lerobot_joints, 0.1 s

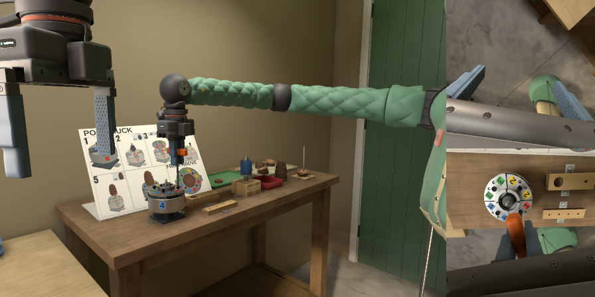R joints 95 22 -89 87 -86 93 -96, 839 33 176, 0 0 -100, -32 -95 0, 15. L joints -22 122 20 100 118 -80 19, 705 567 295, 0 0 -100, 0 -100 0, 110. Torso joints 628. Base. Camera 447 827 350, 30 -94 -16, -95 -30 -1
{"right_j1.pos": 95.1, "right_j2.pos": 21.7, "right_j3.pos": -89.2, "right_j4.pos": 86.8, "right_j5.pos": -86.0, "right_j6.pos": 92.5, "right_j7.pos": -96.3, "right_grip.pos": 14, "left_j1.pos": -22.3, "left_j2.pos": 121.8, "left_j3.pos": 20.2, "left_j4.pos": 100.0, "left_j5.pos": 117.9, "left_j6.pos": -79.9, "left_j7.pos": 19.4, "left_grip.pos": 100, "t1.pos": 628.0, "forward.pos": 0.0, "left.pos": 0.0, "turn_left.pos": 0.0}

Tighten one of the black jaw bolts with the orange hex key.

{"right_j1.pos": 95.3, "right_j2.pos": 21.7, "right_j3.pos": -89.4, "right_j4.pos": 86.6, "right_j5.pos": -85.5, "right_j6.pos": 92.3, "right_j7.pos": -67.9, "right_grip.pos": 0, "left_j1.pos": -22.3, "left_j2.pos": 121.8, "left_j3.pos": 20.2, "left_j4.pos": 100.0, "left_j5.pos": 117.9, "left_j6.pos": -79.9, "left_j7.pos": 19.4, "left_grip.pos": 100, "t1.pos": 627.8, "forward.pos": 0.0, "left.pos": 0.0, "turn_left.pos": 0.0}
